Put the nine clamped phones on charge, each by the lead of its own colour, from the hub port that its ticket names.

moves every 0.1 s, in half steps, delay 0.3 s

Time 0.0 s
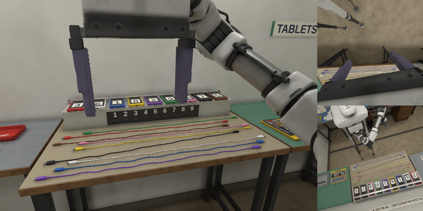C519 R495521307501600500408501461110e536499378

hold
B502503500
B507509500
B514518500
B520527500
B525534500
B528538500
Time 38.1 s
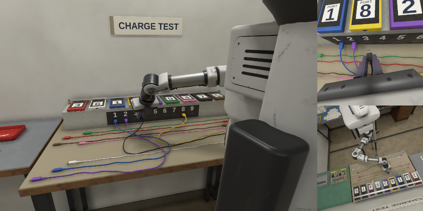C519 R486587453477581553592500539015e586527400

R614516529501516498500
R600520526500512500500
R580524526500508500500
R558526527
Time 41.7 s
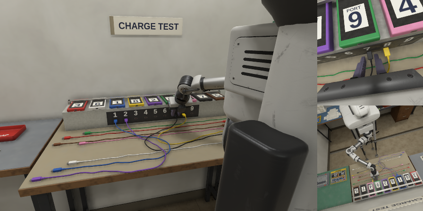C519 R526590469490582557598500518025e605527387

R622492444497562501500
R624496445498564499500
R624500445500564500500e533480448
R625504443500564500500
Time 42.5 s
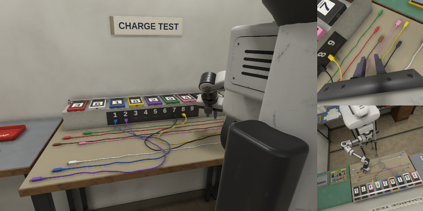C519 R571586446534582547581500441025e621520365

R622506444500562500500
R616508447500560500500
R595522461500548500500
R568536476498532499500
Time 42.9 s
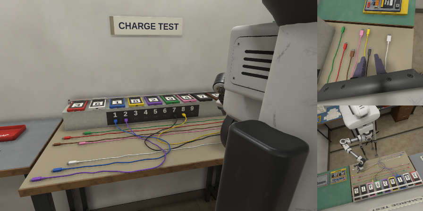C519 R596587434551582528548500412025e626520354

R538538489498516499500
R515526497
R503514499
hold
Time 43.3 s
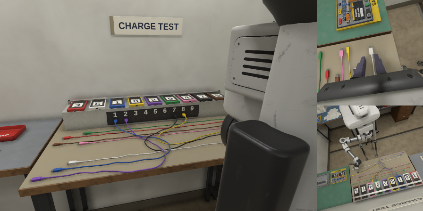C519 R611592428556582514524500403025e629523350

hold
hold
R507508504
R515518506
R520530509
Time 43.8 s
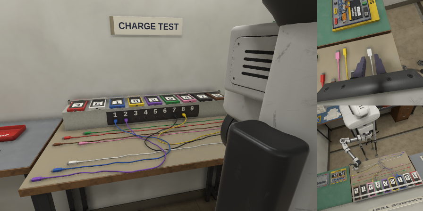C519 R611594428556582513524499403025e629524350

R523534508500498500500
R517532507
R510524503
R504512502
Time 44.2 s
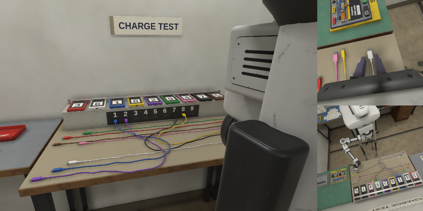C519 R615599430556582514525499403025e630526350

hold
hold
R500500500500500500475
hold
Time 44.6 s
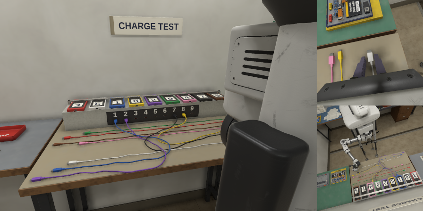C519 R616602430556582514525499403025e630528350

hold
hold
hold
hold
hold
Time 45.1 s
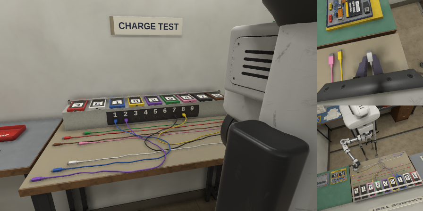C519 R616602430556582514525499403015e630528350

hold
R499486502
R495468509500496500500
R477452529500482500500
R457446554500466500500
R434446578500452500500
R423450590500444500500
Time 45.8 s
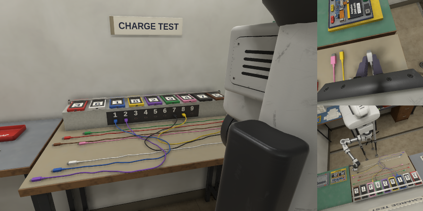C519 R616598431556582515527499404015e629525350

R411462588502440501500
R406472579502438501500
R402480567502438501500
R397488558500438500500
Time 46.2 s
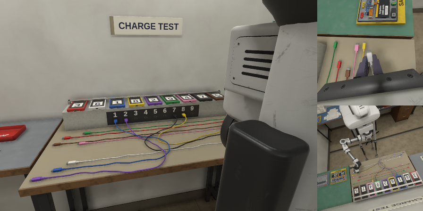C519 R603588447547582532558499418015e625521358

R392498548500440500500
R384504541502440501500
R374508529502440501500e480510537
R366508520500440500500e475508541
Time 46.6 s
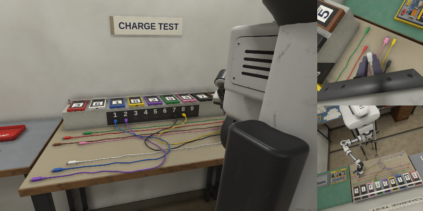C519 R582585461529582549587499450015e622522365

R360510505500446500500e470510545
R359510491500452500500e468510546
R363512479502460501500e462510548
R371512472499468502500e461508547
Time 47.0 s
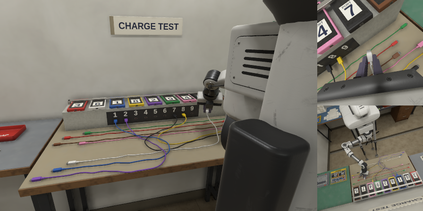C519 R557586467507582557599499490015e616524373

R385516473499476502500
R400520479500482500500
R417526489500490500500
R435528498
